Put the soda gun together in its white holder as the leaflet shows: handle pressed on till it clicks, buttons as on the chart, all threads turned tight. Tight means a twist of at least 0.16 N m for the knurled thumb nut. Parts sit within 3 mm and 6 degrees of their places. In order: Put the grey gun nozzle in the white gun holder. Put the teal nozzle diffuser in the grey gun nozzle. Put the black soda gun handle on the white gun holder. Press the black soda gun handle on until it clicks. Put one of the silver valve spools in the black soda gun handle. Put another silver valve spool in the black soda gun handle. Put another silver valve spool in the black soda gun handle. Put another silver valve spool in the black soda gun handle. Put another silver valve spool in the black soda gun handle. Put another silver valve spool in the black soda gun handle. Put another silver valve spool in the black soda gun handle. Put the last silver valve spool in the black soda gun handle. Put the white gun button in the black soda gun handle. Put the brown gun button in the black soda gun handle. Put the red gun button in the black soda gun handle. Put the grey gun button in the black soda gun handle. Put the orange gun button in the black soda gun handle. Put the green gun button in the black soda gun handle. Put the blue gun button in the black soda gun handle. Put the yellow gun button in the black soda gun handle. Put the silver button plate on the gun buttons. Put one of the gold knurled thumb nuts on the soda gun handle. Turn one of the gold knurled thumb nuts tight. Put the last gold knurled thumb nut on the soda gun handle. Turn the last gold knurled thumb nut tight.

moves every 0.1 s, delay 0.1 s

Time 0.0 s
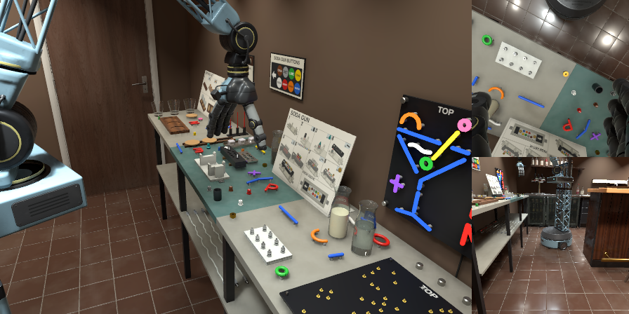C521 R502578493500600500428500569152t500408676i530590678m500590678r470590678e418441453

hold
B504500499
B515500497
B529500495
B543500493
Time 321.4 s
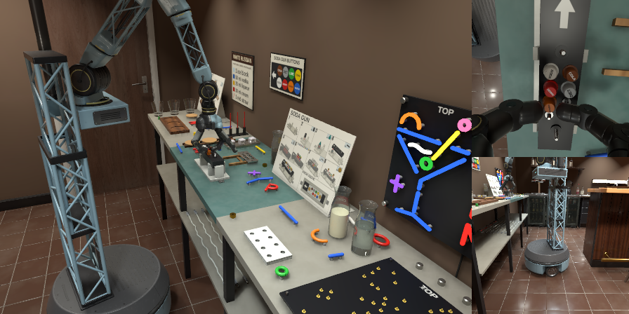C521 R470635611499600500592501539015t500479658i530616664m500518660r470614666e425460608

Ri500505496r500507494
Ri500505495r500505496
hold
Ri500504496
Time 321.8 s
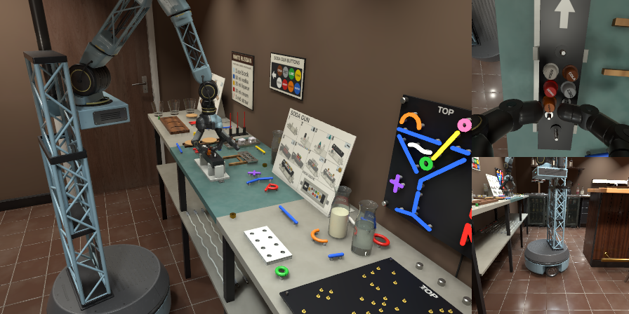C521 R470635611499600500592501539015t500479658i530621660m500518660r470624658e425460608

R500499501t500499500m500501500
R498494508500499500500t500498500i500505496m500502500
R495488518500496500500i500505496
R491488532500492499500
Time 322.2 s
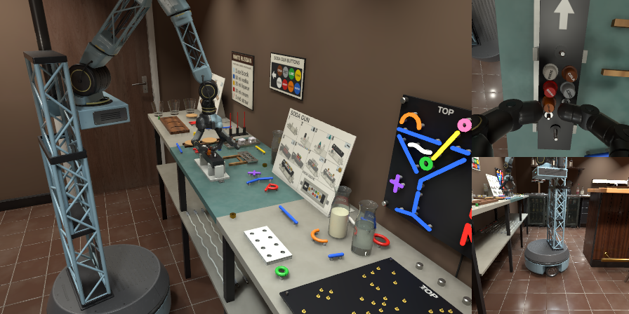C521 R469634613499600500592501540018t500479658i530623659m500520660r470624657e423458610

R488492544500487499500i500501499
R485498555499483500500i500501499
R483500562499480500500
R481501565500477500500
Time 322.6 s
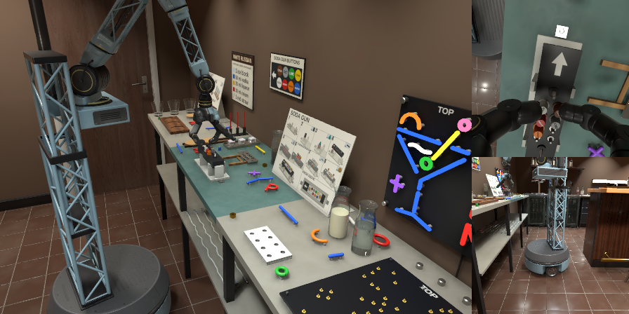C521 R464631632500600500582501557019t500478658i530623658m500520660r470624657e420456623

R481501565500475500500
R481501565500474500500
R479501566501474501500
R476501565501473501500
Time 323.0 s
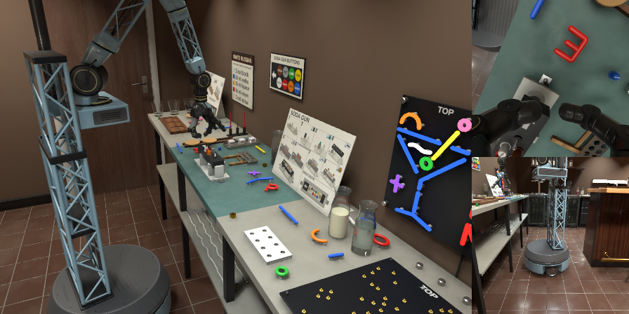C521 R456632659500600499557501582019t500478658i530623658m500520660r470624657e418456638

R475501562501472500500
R473501562500471500500
R471501562500471500500
R470501562501470500500
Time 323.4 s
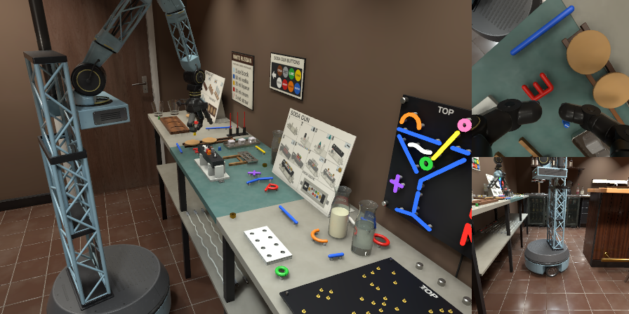C521 R445632684500600499519501598019t500478658i530623658m500520660r470624657e415457652

R470501561501469500500
R470501561501469500500
R471501562501469500500
R470501561501469500500
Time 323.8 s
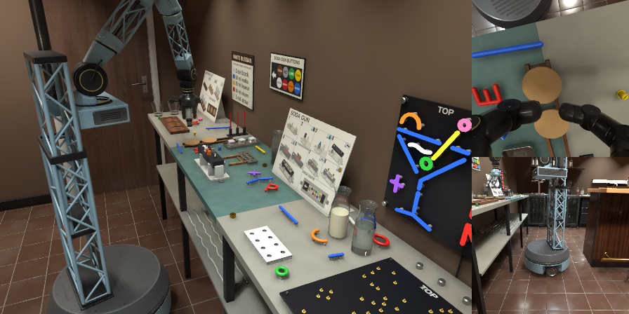C521 R433633710500600499475501597019t500478658i530623658m500520660r470624657e412460665

R471501561501469500500
R470501561501469500500
R470501561501470500500
R471501561501470500500e506521526
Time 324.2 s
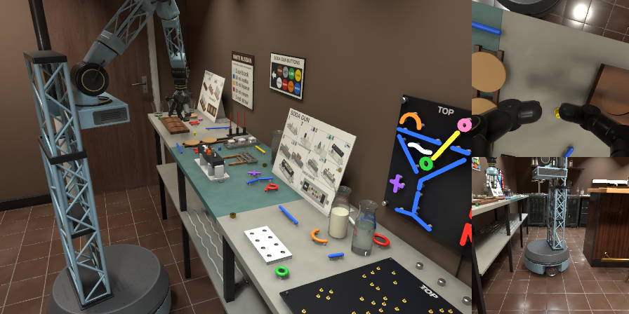C521 R420633735500600500435501576019t500478658i530623658m500520660r470624657e412466676

R471501561501470500500
R470501560501470500500
R469501560501471500500
R466501559501472500500
